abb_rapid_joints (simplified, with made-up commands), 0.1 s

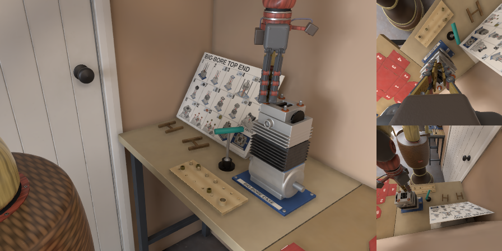R joints 19 29 15 79 0 56 -137, 666 -212 284, 0 0 -100, 88 48 0, 11. Torso joints 265. Base. Camera -58 -507 562, 71 54 -44, 61 -79 0
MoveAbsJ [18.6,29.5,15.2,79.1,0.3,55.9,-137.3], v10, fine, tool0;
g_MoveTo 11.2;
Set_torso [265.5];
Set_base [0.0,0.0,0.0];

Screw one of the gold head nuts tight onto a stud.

MoveAbsJ [18.6,29.5,15.2,79.0,0.3,56.0,-130.4], v10, fine, tool0;
g_MoveTo 7.1;
